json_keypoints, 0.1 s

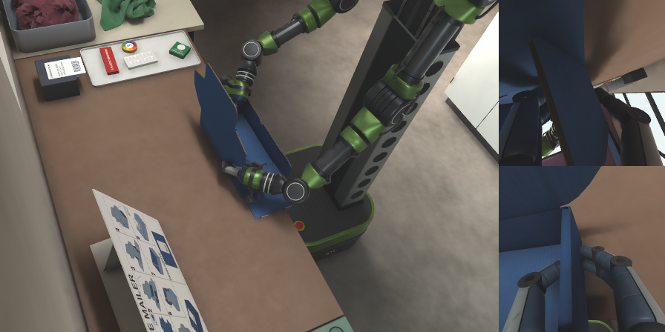R 493 -114 28, 73 8 -68, 4 -100 -9, 5, tips 0 -17 144, 12 4 146, -12 7 143. L 514 97 34, 17 -85 -50, 91 -6 41, 33, tips 0 25 146, 12 -25 147, -12 -24 147. Base. Camera 967 818 1223, -34 -48 -81, -90 41 14
{"right": {"points": [405.7, -123.8, 109.4, 492.6, -101.1, 28.8, 493.5, -126.4, 26.7], "thumb": [0.0, -17.0, 143.7], "index": [11.5, 4.1, 145.6], "middle": [-11.5, 6.9, 142.8]}, "left": {"points": [493.3, 198.0, 94.5, 538.4, 95.0, 44.9, 490.2, 98.1, 23.0], "thumb": [0.0, 25.5, 145.5], "index": [11.5, -24.7, 146.6], "middle": [-11.5, -24.5, 146.5]}, "base": [0.0, 0.0, 0.000]}

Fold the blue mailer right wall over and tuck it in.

{"right": {"points": [404.8, -108.4, 95.9, 491.4, -99.5, 12.7, 492.2, -119.5, 13.8], "thumb": [0.0, -16.1, 144.0], "index": [11.5, -5.0, 142.1], "middle": [-11.5, 7.9, 143.8]}, "left": {"points": [489.1, 196.0, 85.4, 536.6, 93.0, 36.6, 484.3, 96.8, 12.0], "thumb": [0.0, 20.8, 144.5], "index": [11.5, -42.8, 149.8], "middle": [-11.5, -24.0, 146.8]}}
